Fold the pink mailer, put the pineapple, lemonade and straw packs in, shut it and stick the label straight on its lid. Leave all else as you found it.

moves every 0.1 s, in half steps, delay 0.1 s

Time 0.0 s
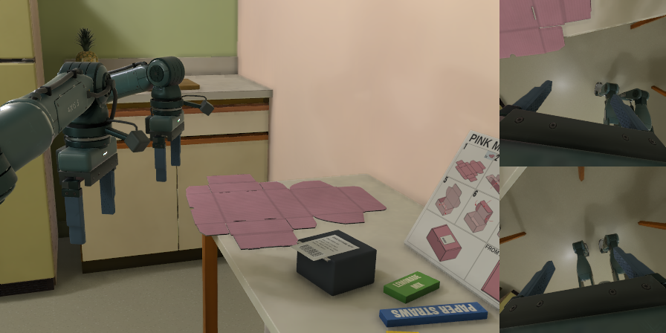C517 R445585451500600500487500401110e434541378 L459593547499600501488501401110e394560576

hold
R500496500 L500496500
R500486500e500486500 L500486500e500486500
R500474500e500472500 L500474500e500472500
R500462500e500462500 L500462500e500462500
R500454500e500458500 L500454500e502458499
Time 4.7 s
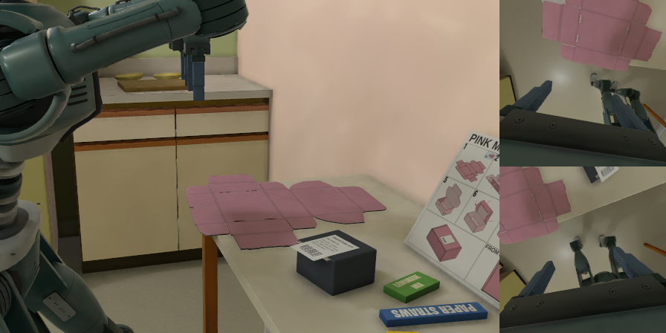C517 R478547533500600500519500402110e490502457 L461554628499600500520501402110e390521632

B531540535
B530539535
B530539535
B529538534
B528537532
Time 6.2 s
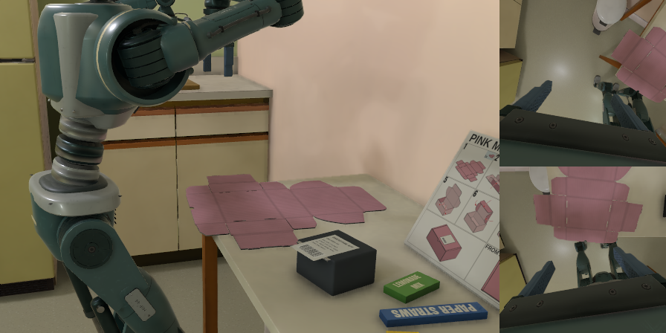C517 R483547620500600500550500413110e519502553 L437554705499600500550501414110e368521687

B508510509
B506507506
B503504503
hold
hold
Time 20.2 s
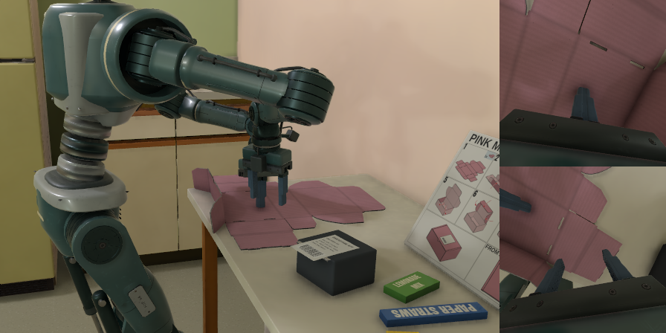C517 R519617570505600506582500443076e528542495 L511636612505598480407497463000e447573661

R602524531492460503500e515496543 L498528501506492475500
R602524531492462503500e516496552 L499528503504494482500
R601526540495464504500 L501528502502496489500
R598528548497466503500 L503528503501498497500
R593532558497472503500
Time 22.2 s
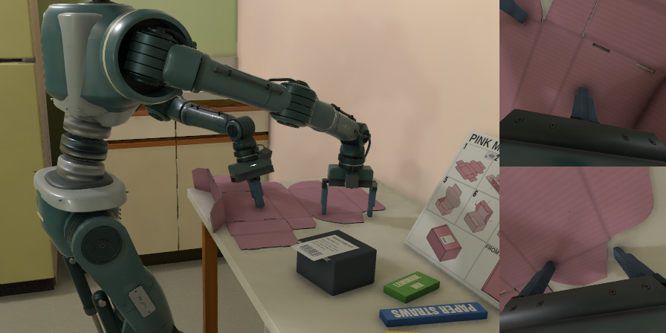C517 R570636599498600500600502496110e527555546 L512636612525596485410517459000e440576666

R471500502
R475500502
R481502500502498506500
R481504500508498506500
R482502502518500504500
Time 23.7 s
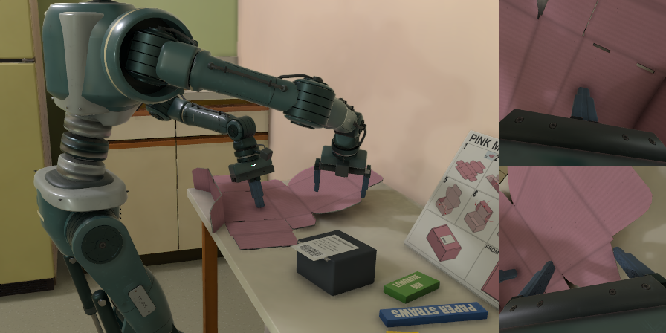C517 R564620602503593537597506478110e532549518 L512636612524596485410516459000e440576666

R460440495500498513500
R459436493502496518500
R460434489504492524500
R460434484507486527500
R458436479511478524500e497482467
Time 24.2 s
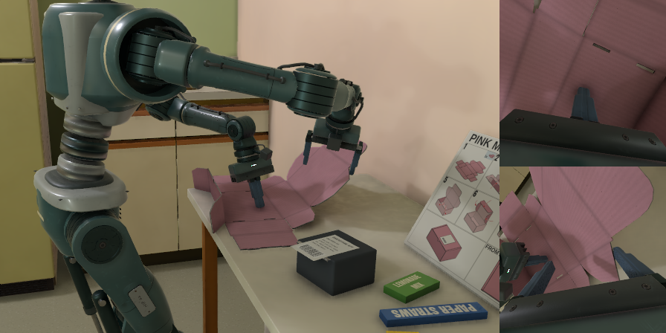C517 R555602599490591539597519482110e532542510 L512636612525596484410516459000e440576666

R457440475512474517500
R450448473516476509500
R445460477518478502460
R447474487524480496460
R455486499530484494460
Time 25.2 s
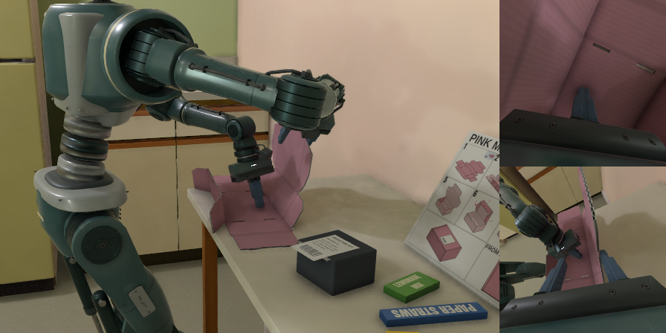C517 R532586596475567570597514521057e524543488 L512636612525596485410516459000e440576666

R494500519525504498460
R498500511513502500460
R501502504504500499465
R503502501500500500500
hold
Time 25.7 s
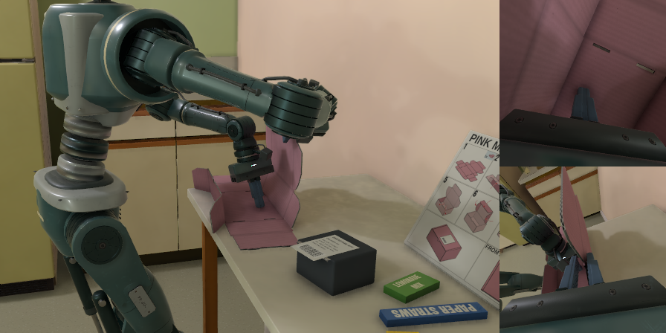C517 R530586600478557579597508521012e522546485 L512636612525596484410516459000e440576666

hold
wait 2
R500508500
L503524503
R503510501498498505500 L501506502494500502500
R508510504e506498511 L499488504488498502500
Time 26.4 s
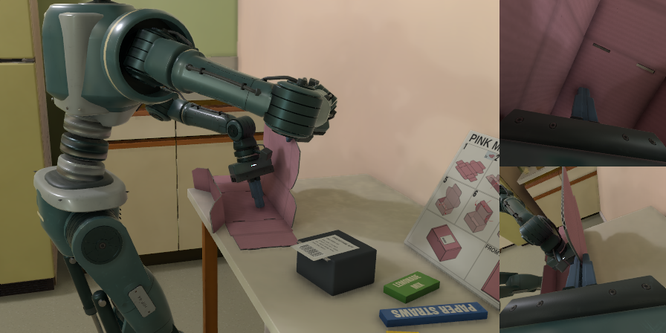C517 R531585600479557579598507521002e522546485 L512636612525596484410516459000e440576666

R521510512496490508500 L495476527482492502500
R533510520496484508500 L487474553479484501500
R543508525498480505500 L478486569482482502500
R548504528499480503500 L470496572482482502500
R549504529499482503500 L465498570481480500500
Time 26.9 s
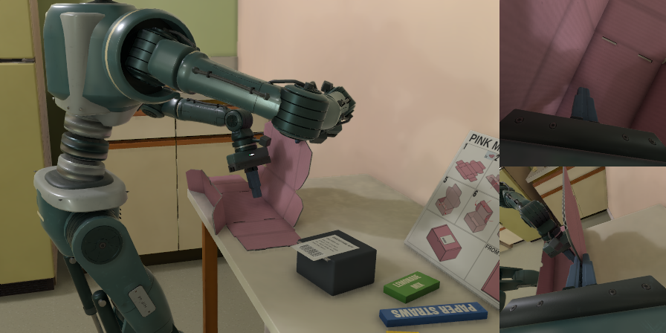C517 R538587603468557576594513530002e526548494 L509632621524593473414507449000e431575674

R547506532499484503500 L462500567480482498500
R546506533497484503500 L461500565477482500500
R546506535497484503500 L461502565474482499500
R544506535499482503500 L459502563473482497500
R537506533499484503500 L458504562471484496500
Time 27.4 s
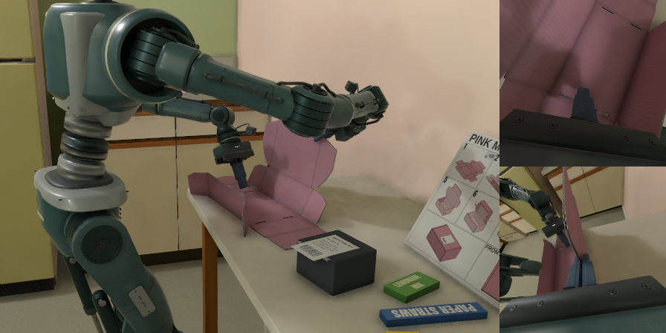C517 R550588612452556567586519547002e531551516 L499632640531586459425495434000e411573684

R525504523498492501500 L461508556473490497500
R517504511498498501500 L465514551478498497500
R511504502498502501500 L479526531488500496500
R508504504498502501500 L491534512495500498500
R505504502 L496524501
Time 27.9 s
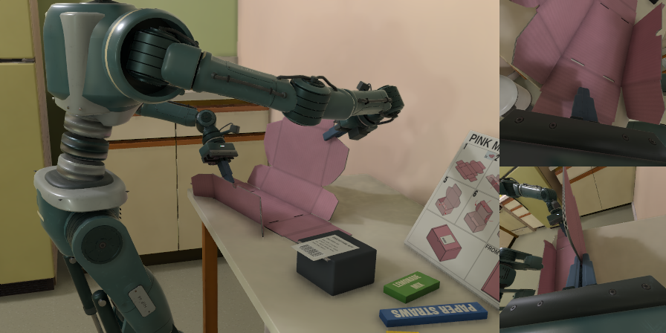C517 R556588617445556562582523553002e531550533 L490635653537574444430483431000e397573686

L498520501
hold
hold
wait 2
R506506504
hold
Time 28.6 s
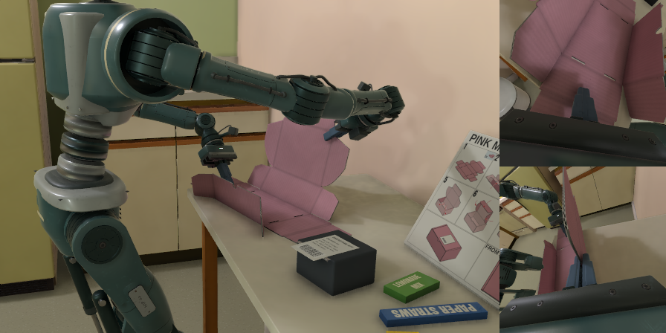C517 R557588617444556562582523553002e531550534 L489635653538573443429483432000e397573685

R505504502
hold
hold
R485500488507500489500e508500446
R465494474512500481500
R446492462517500475500
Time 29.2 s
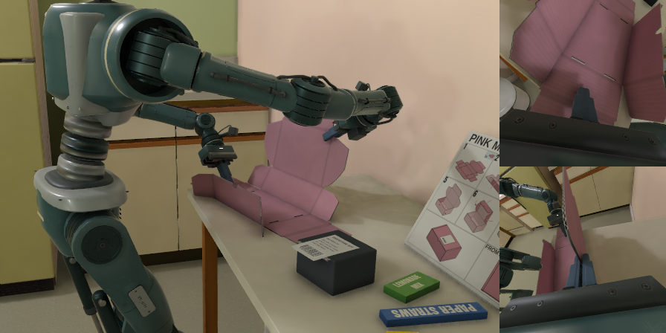C517 R555588615447556564583517553002e532550531 L489635653538573443429483432000e397573685

R438494458518498472500
R438500456520498472500
R438506456520498472500
R440512458520498472500e470496409
R441516459520498472500e466492417
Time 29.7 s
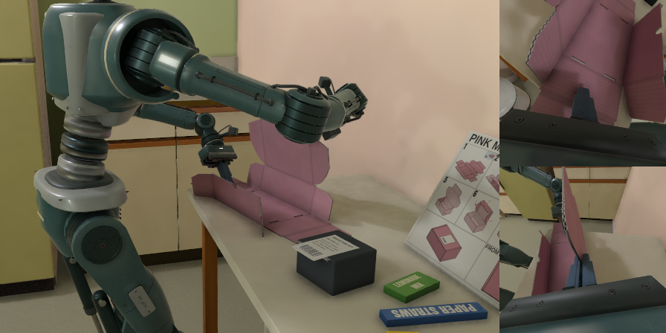C517 R539586605465557575583482553002e527551500 L489635653538573443429483432000e397574685

R443522459520498472500e462496424
R444526461520498472500e461496431
R446530462520498472500e461494438
R449534463520498474500
R452538466520498474500
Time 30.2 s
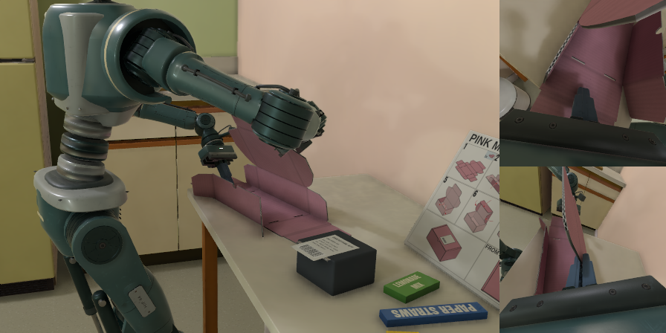C517 R524590595481549585572447546002e517549479 L489635653538573443429483432000e397574685

R453542468520498474500 L498520501504500505500
R461540474517498477500
R472538480515498482500
R477536483513498483500
R478536485513498483500
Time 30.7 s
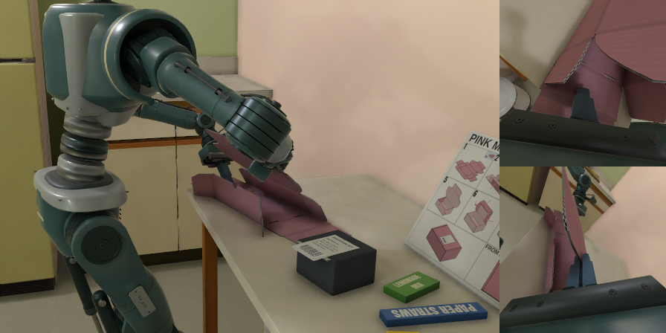C517 R512599588492538592555424536002e507551469 L489635653537573443429483432000e397574685

R479534484514500485500
R491520493506500494500
R508496506496500508500
R525478517490498519500
R531472521487498522500e549464523
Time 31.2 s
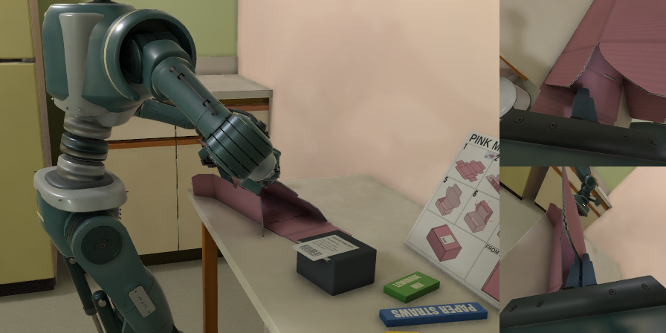C517 R510603586494535593550420533002e500557466 L490635653537573443429483431000e397574685

R531470523485500524500e540472522
R535470526482500528500e535484526
R540468528481500530500
R542472530479500531500
R545476531480500533500 L496518501501498504500
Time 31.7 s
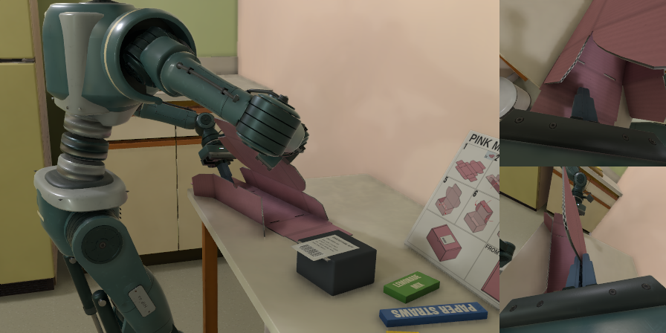C517 R519593592484546587567440544002e511550473 L490635653538573443429483431000e397573685

R546480533479500531500 L495514504498492507500
R547484532479500531500 L491506505496482512500
R548490534479500531500 L488498508491474516500
R547496532477502531500 L486490514490470519500
R547500532477502531500 L494482524486468515500
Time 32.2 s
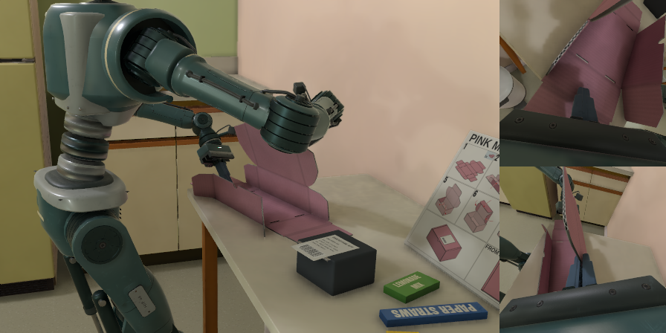C517 R531587600470555578579469553002e520552486 L488635655540573445442474423000e395573686

R547504532477500531500e532502573 L504480535488468513500
R539508526480500528500e525500565 L521490560490474508500
R528510520485500522500e517500553 L542498583492480503500
R517512511490500514500 L564504579492482501500
L580508557492480501500
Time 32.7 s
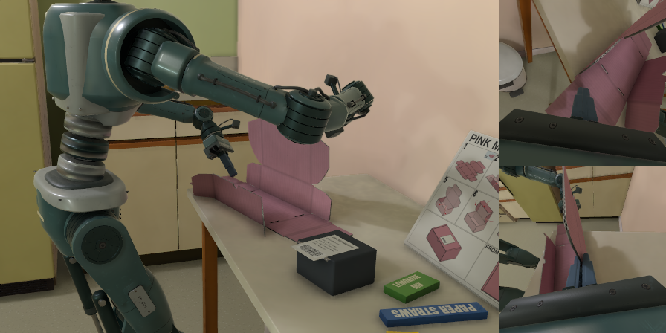C517 R542585607457557570583496555002e528552503 L494632670548571449464462414000e395571687

L579508514494484502500
R497512497 L569508478498488501500e554508489
L548508449501490502500
L520506438506492504500
L481502441512486509500
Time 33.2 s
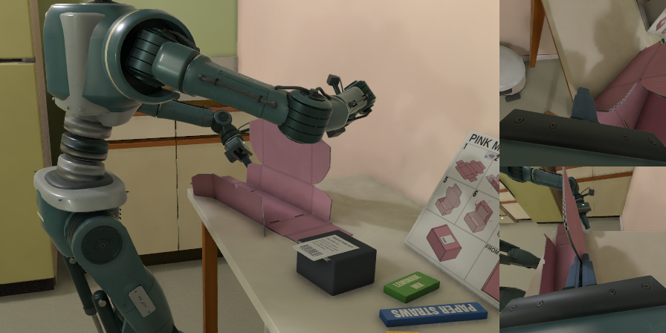C517 R542585607456557570584497555002e529552505 L511634667553570453476459412000e410574684

L447502453515478514500
L444500444516474515500
L463500431516474515500
L488498424518474515500
L511498428519472517500
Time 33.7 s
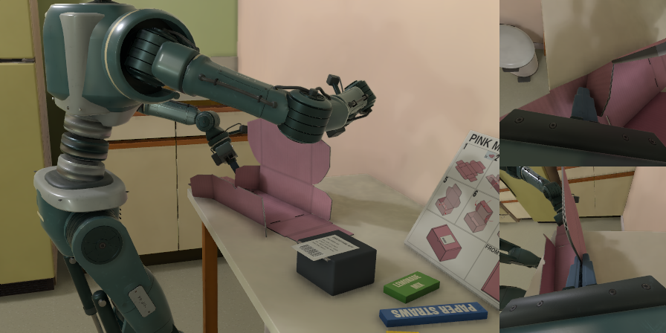C517 R542585607455557569583497556002e529552505 L500634651551582476499472404000e402571687

L537498438519472517500
L557498450518472515500
L563498469517476513500
L557500486514480510500
L535502496506488506500
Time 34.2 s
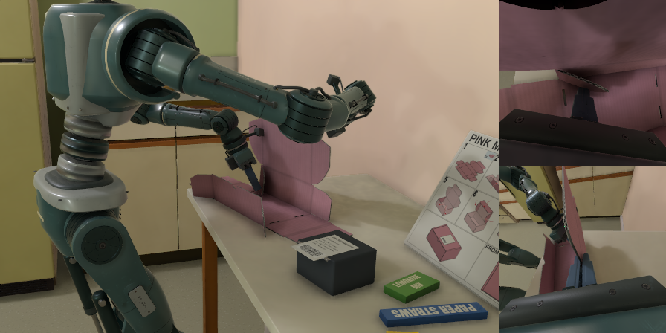C517 R542585607456557569584497555002e529552505 L512633638543590502525491404000e421580675

L513502500
hold
hold
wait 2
L503502501
hold
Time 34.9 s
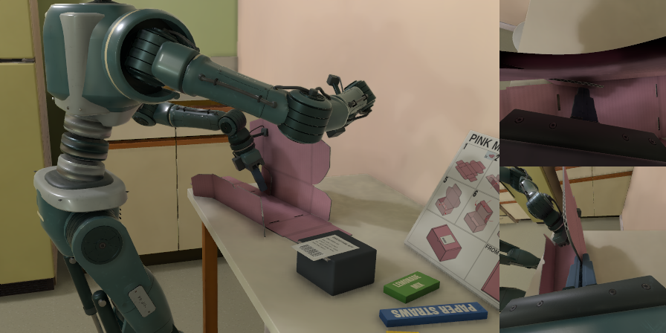C517 R542585607457557570584497555002e529552505 L514633638541591505529493405000e426581671

hold
hold
L472498506501502502500
L440496511501504502500
L411498519501504502500
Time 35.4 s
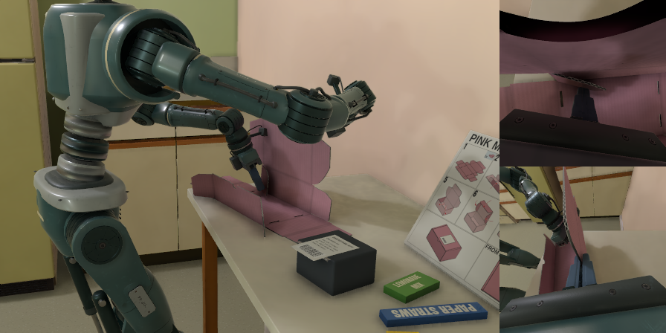C517 R542585607457557570584497555002e529552505 L511632639541591505528493404000e425581672

L399498527501504504500
L401500544501504504500
L406502557499502504500
L407504561500500506500e408452541
L406504552500500506500e415446535
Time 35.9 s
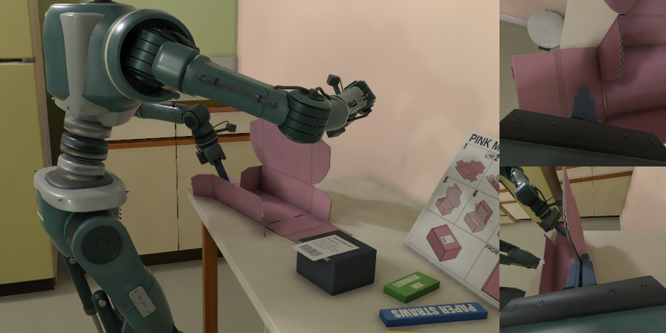C517 R542585607457557570584497555002e529552505 L485632650538592505525494403000e401576683

L408506516500502506500
L411508476500502506500
L414510454500500506500
L421508445
L443508435501500504500
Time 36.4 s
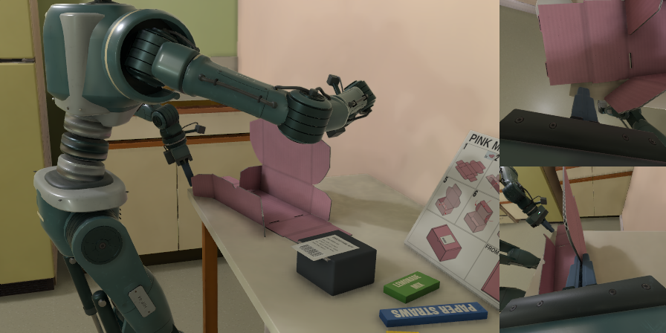C517 R542585607457557570584497555002e529552505 L460634648534594505525496403000e382567688

L471508430501500504500
L509508431499500504500
L542506438
L561504474499500503500e565538481
L563502511497498503500e553508500
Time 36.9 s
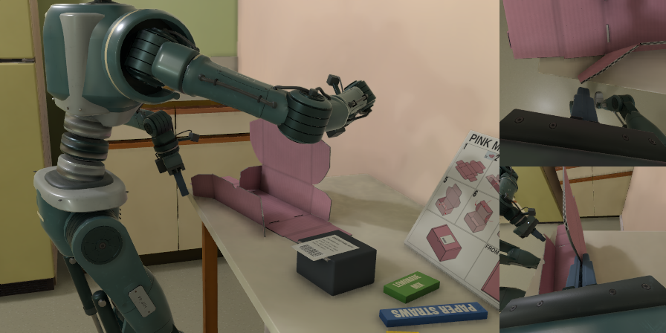C517 R542585607457557570584497555002e529552505 L460635631532595505525496403000e387578681

L563500541496496506500
L563500552496496506500
L569498544494496508500
L575496526493494511500
L577492496491492512500
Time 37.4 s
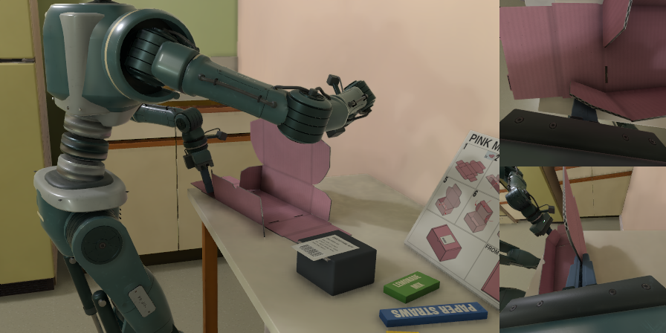C517 R542585607457557570584497554002e528552504 L478635641525597502529494404000e400578682

L571494468493492511500
L554494443493492511500
L534496428492492513500
L510498426491492512500
L494498436493494511500
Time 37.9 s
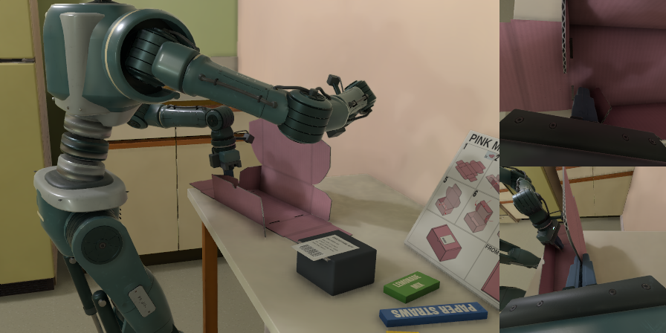C517 R542585607456557569583497555002e529552505 L492634628514599496537491407000e420583672

L502482476496496506500
L518462521e516480515
L521440548
L516426556
L503434569
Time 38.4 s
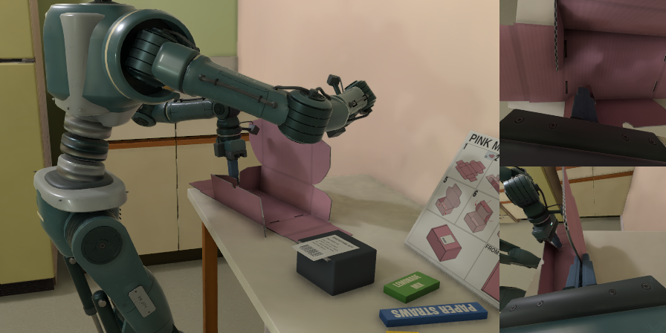C517 R542585607456557569583497555002e529552505 L494624629510599494540490409000e426581672

L488456581
L476484587498498494500
L468508590493494487500
L463524581487488481500
L463530568482486474500
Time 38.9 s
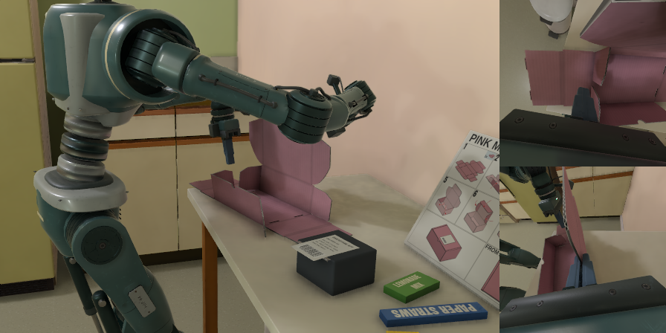C517 R542585607456557569583497555002e529552505 L489617651517598491542484411000e414574683

L465532563484484472500
L465532563484484472500
L465530563484484472500
L465528563483484470500e410458504
L465528563481484471500
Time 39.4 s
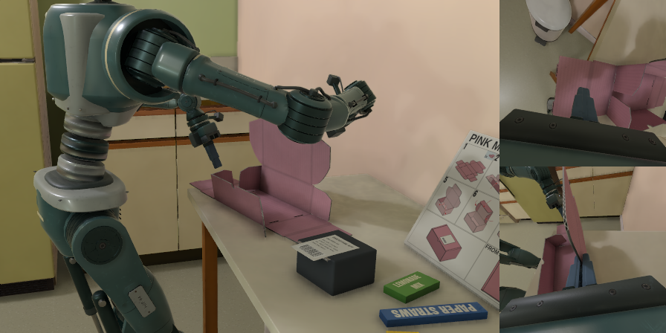C517 R542585607456557569584497555002e529552505 L479626669543588479546459422000e384569687

L467532563482484473500
L476552547481488475500
L487572528481492477500
L498574511483496483500
L502564499486498490500
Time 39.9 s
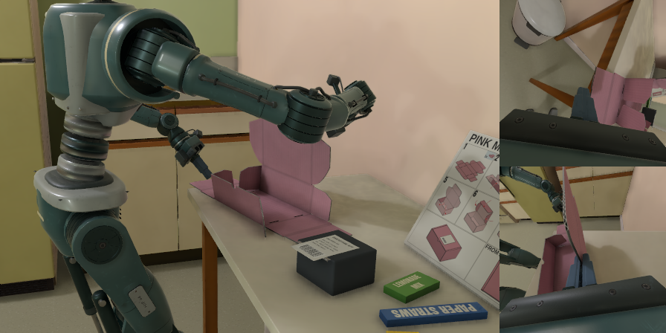C517 R542585607456557569584497555002e529552505 L472640681564571470542435436000e371567684

L503536497492500494500
L501512497
hold
hold
hold
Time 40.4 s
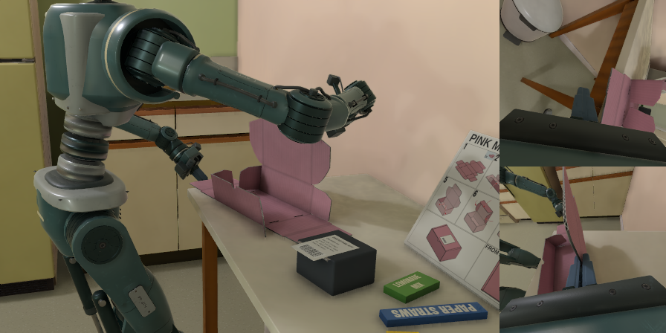C517 R542585607456557569584497555002e529552505 L473646680567566467539430440000e372575679

hold
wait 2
L514504474498498501500
L529506449497494503500
L529490449502494506500
L521468465507498508500
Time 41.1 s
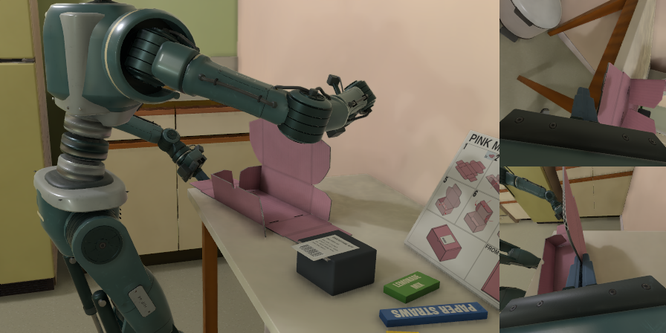C517 R542585607456557569584497555002e529552505 L476647673567567468542431442000e373576679

L513454478511502513500
L512448485514506521500
L512452485514508527500
L515462482511512530500
L520480474497514527500
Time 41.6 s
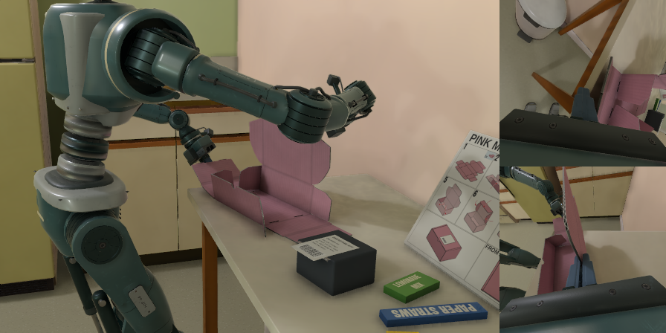C517 R542585607456557569584497555002e529552505 L480634668553581475550446432000e378569685

L527494463482514521500
L528494458478508514500
L523486462481496511514
L513480472486480509500
L506480481491468510522
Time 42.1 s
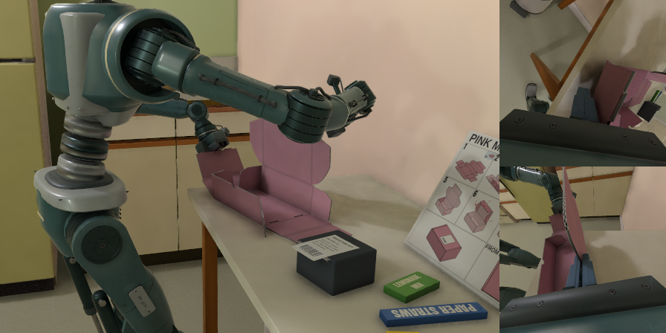C517 R542585607456557569584497555002e529552505 L485630659538584461556445437003e390573685

L497482480494464508500
L492484477496462508517
L489486476496462506500
L489486474496462506513
L487484471498462505500
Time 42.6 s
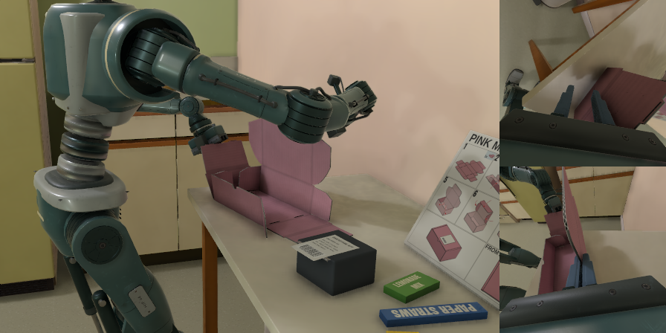C517 R542585607456557569583497555002e529552505 L484625654544585471577448463038e387573685

L486484467498462507514
L485488463496462508500
L486488460496462506513
L485488459498462505500
L486490456498462505509
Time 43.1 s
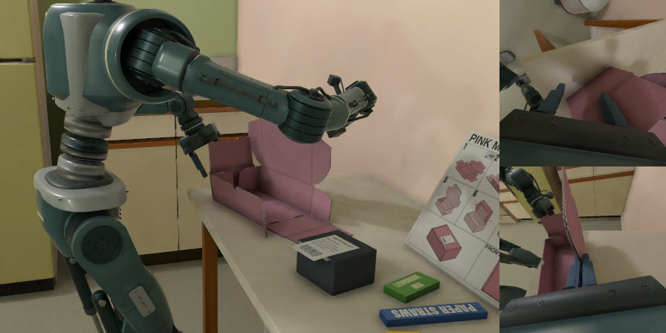C517 R542585607455557569583498556002e529552505 L480621644547587486587452494066e384578681

L495494455498462505500
L502498457496464508508e535546460
L506502457496468508500e540542458
L509502461498472505504e540538456
L511504460498478505500e538534457
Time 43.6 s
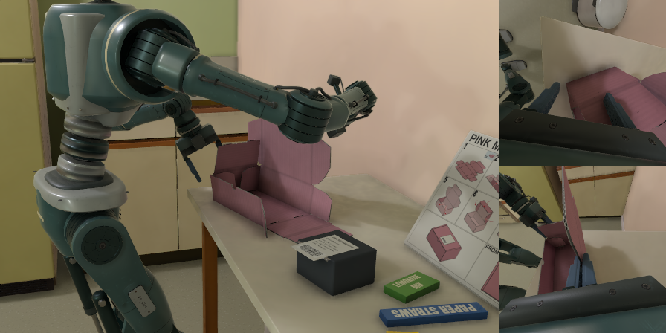C517 R542585607455557569583498556002e529552505 L479620634545589501586456525086e390589670

L514506463498486505500e534526465
L512508474497494503500
hold
L502506495499504503500
L501506496
